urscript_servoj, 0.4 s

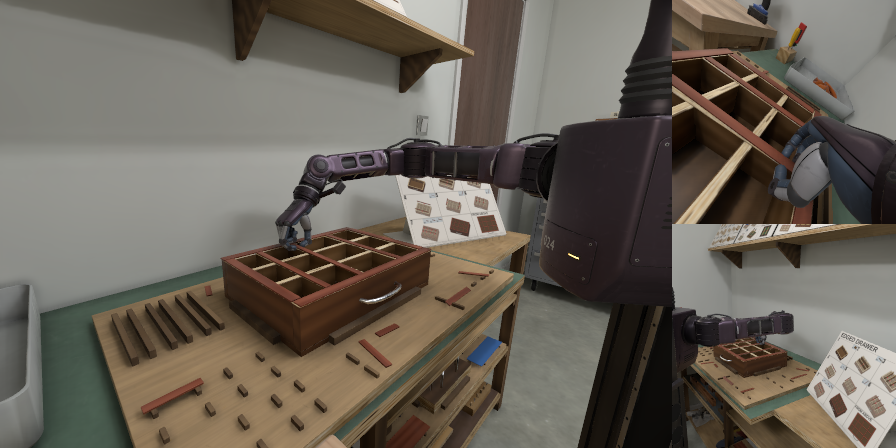R joints 93 51 -98 79 119 -55 -30, 558 -189 92, -13 11 -99, 63 78 1, 5, tips 15 26 89, 15 50 91, 6 37 60, -9 34 53, -18 33 48. Torso joints 553. Base. Camera 385 449 322, 13 -96 -25, -99 -13 0
servoj([1.6196, 0.8952, -1.7158, 1.3846, 2.0824, -0.9532, -0.5200])
rq_move(239)
set_thumb([0.015, 0.026, 0.089])
set_index([0.015, 0.050, 0.091])
set_middle([0.006, 0.037, 0.060])
set_ring([-0.009, 0.034, 0.053])
set_little([-0.018, 0.033, 0.048])
set_torso([0.553])
set_base([0.000, 0.000, 0.0000])

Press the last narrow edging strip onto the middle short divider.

servoj([1.6195, 0.8961, -1.7161, 1.3839, 2.0825, -0.9557, -0.5209])
rq_move(255)
set_thumb([0.015, 0.032, 0.087])
set_index([0.016, 0.043, 0.088])
set_middle([0.006, 0.037, 0.057])
set_ring([-0.009, 0.034, 0.051])
set_little([-0.017, 0.033, 0.046])
set_base([0.000, 0.000, 0.0003])
